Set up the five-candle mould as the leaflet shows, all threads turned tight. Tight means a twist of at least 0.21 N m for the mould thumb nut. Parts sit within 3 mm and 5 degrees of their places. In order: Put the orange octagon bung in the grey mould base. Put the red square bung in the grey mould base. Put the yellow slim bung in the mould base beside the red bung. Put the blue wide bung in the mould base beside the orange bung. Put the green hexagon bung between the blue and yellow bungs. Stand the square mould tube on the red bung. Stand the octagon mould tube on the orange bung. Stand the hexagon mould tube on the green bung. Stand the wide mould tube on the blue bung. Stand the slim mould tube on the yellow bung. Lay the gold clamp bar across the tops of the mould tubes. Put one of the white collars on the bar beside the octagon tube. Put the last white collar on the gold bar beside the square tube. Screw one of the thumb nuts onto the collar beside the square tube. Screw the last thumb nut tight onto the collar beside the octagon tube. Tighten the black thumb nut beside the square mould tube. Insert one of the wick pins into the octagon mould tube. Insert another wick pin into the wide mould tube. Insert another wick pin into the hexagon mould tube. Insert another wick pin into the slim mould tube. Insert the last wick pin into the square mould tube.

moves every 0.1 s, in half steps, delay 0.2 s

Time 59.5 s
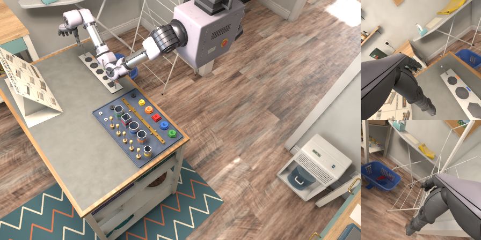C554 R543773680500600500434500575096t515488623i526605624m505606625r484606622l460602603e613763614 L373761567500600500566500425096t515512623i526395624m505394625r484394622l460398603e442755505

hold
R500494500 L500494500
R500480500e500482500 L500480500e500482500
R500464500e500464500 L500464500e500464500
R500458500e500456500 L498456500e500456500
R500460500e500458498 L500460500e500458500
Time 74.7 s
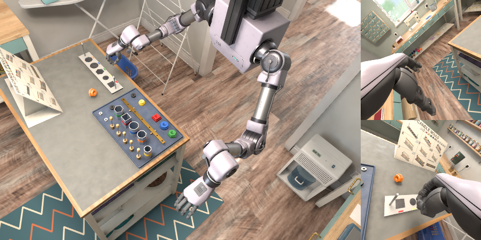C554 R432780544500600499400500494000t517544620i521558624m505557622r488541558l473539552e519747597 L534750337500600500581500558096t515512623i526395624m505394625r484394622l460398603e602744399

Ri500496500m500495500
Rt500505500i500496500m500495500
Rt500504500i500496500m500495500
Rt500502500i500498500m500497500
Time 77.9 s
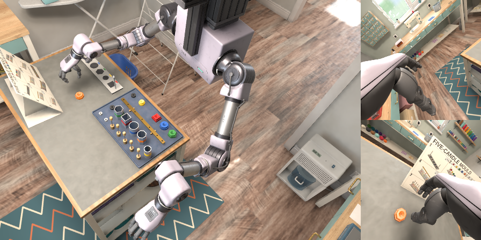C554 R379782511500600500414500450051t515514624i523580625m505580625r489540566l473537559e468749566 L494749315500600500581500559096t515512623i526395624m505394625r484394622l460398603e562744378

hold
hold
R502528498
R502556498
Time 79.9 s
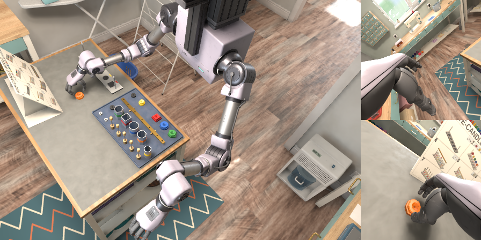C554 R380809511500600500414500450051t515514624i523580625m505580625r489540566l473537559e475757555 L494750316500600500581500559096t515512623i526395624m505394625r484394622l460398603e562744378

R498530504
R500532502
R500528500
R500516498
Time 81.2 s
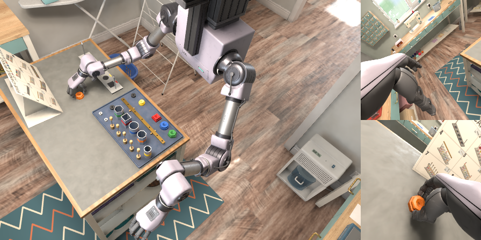C554 R380816511500600500414500449040t515519624i523575625m505574625r489540566l473537559e476759553 L494750316500600500581500559096t515512623i526395624m505394625r484394622l460398603e562744378

Rt500501500i500501501m500499500
Rt500511498i500497499m500495498r500500499l500500499
Rt501521495i499492498m500490497r500500497l500500498
Rt502527493i499488497m500487496l500500497
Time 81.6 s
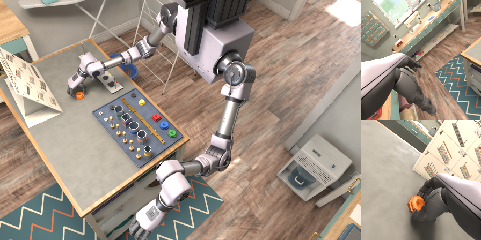C554 R380816511500600500414500449039t515519625i523573626m505573625r489540566l473537559e476759553 L494750316500600500581500559096t515512623i526395624m505394625r484394622l460398603e562744378

Rm500487496r500500497
Rt503526493i499488498m500485496r500500497l500500498
Ri499488497l500500498
Rm500485495r500500497l500500498
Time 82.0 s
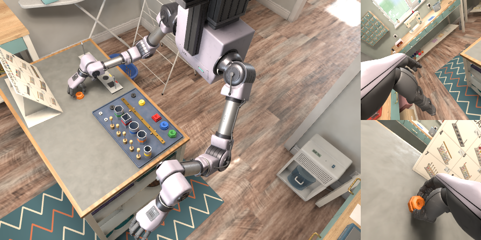C554 R380816511500600500414500449035t515522624i523572625m505572625r489540563l473537556e476759553 L494750316500600500581500559096t515512623i526395624m505394625r484394622l460398603e562744378

R500498500
R500474500r500501497l500501498
R500442500
R498414500
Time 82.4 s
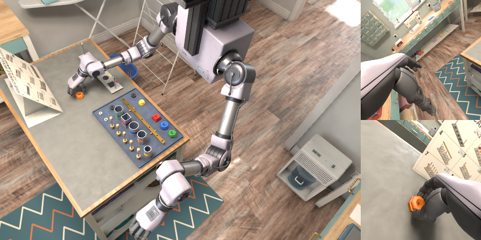C554 R380816511500600500414500449035t515522624i523572625m505572626r489540559l473537554e476759553 L494750316500600500581500559096t515512623i526395624m505394625r484394622l460398603e562744378

R500398500r500501498l500501498
R500394502500502500500
R500400508500506500500
R499422522500518500500
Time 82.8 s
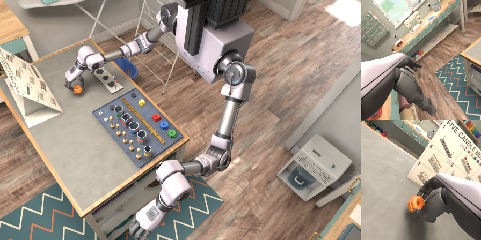C554 R380799511500600500414500449035t515522624i523572625m505572626r488542557l473538552e474754560 L494750316500600500581500559096t515512623i526395624m505394625r484394622l460398603e562744378

R497448536500530498500r500501500l500501500
R499472544500534498500
R500486546500536500500
R500498546500538500500
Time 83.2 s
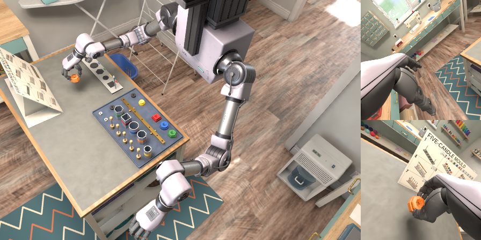C554 R380782516500600500408500461035t515522624i523572625m505572626r488542556l472539551e470747570 L494750316500600500581500559096t515512623i526395624m505394625r484394622l460398603e562744378

R499500544500536500500
R498500546500538500500
R500500546500538500500
R499500544500536500500
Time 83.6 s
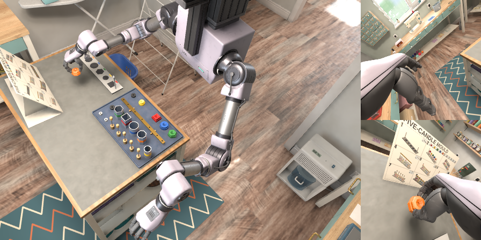C554 R380780526500600500401500488035t515522624i523572625m505572626r488543556l472540551e471743577 L494750316500600500581500559096t515512623i526395624m505394625r484394622l460398603e562744378

R499500544502536500500
R500500546502538500500
R500500546500536500500
R498500546500536500500
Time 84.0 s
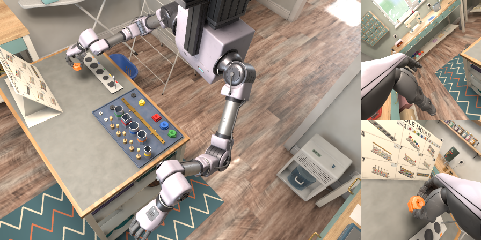C554 R380780536500600500401500517035t515522624i523572625m505572626r488543556l472540551e471740580 L494750316500600500581500559096t515512623i526395624m505394625r484394622l460398603e562744378

R500500546500538500500
R499500544502536500500
R500500546502536500500
R499500544500538500500
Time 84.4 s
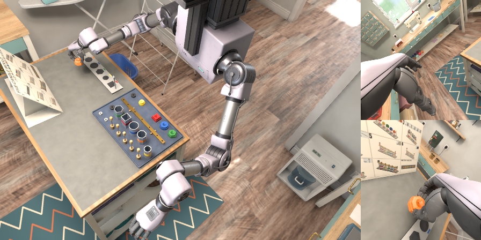C554 R380780546500600499410500544035t515522624i523572625m505572626r488543556l472540551e471738582 L494750316500600500581500559096t515512623i526395624m505394625r484394622l460398603e562744378

R500500546500538500500
R500500546500536500500
R500500546502536500500
R498500546502536498500t504526493
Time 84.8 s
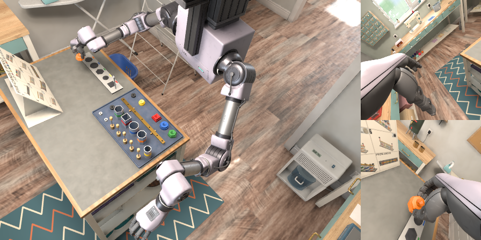C554 R379780556499600500426500568035t515522624i523572625m505572626r488543556l472540551e469736583 L494750316500600500581500559096t515512623i526395624m505394625r484394622l460398603e562744378

R499500544500538498500
R500498546500538500500
R500498546500536500500
R499500544500536500500
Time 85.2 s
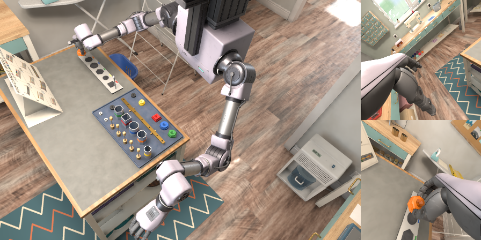C554 R379780566500600500448500585035t516522624i523572625m505572626r488543556l472540551e467735582 L494750316500600500581500559096t515512623i526395624m505394625r484394622l460398603e562744378

R499500544502536500500
R499500544502536500500
R500502546500538500500
R497514544500536500500
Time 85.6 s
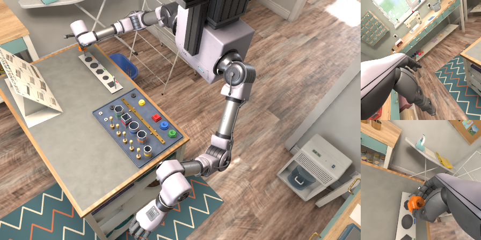C554 R379780576500600500474500597035t516522624i523572625m505572626r488543556l472540551e464734580 L494750316500600500581500559096t515512623i526395624m505394625r484394622l460398603e562744378

R499532542502534500500
R501564526502522500500
R500590512500510500500
R502600502
